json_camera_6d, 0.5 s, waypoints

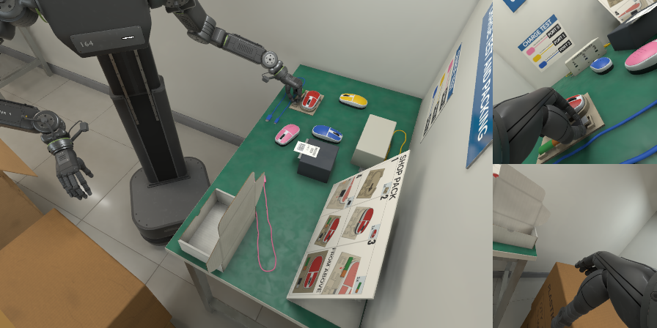R -466 59 904, 33 74 58, 32 50 -81, 81, tips 13 -10 103, 18 89 104, 3 90 105, -11 90 102, -24 88 86. L 212 -275 1310, 22 76 62, -88 -12 46, 5, tips 13 -27 104, 13 -51 106, 6 -38 52, -8 -36 47, -18 -35 42. Base. Camera 1676, -1 -62 -78
{"right": {"position": [-0.466, 0.059, 0.904], "rotation": [0.890, -0.450, 0.070, 0.316, 0.497, -0.808], "gripper": 0.081, "thumb": [0.013, -0.010, 0.103], "index": [0.018, 0.089, 0.104], "middle": [0.003, 0.090, 0.105], "ring": [-0.011, 0.090, 0.102], "little": [-0.024, 0.088, 0.086]}, "left": {"position": [0.212, -0.275, 1.310], "rotation": [-0.422, 0.644, -0.638, -0.879, -0.118, 0.462], "gripper": 0.005, "thumb": [0.013, -0.027, 0.104], "index": [0.013, -0.051, 0.106], "middle": [0.006, -0.038, 0.052], "ring": [-0.008, -0.036, 0.047], "little": [-0.018, -0.035, 0.042]}, "base": [0.000, 0.000, 0.000]}

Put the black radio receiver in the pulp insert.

{"right": {"position": [-0.466, 0.059, 0.904], "rotation": [0.890, -0.451, 0.070, 0.316, 0.498, -0.808], "gripper": 0.081, "thumb": [0.013, -0.010, 0.103], "index": [0.018, 0.089, 0.104], "middle": [0.003, 0.090, 0.105], "ring": [-0.011, 0.090, 0.102], "little": [-0.024, 0.088, 0.086]}, "left": {"position": [0.213, -0.270, 1.315], "rotation": [-0.425, 0.713, -0.558, -0.900, -0.271, 0.340], "gripper": 0.000, "thumb": [0.015, -0.039, 0.100], "index": [0.015, -0.037, 0.101], "middle": [0.006, -0.038, 0.053], "ring": [-0.008, -0.036, 0.047], "little": [-0.018, -0.035, 0.043]}, "base": [0.000, 0.000, 0.000]}
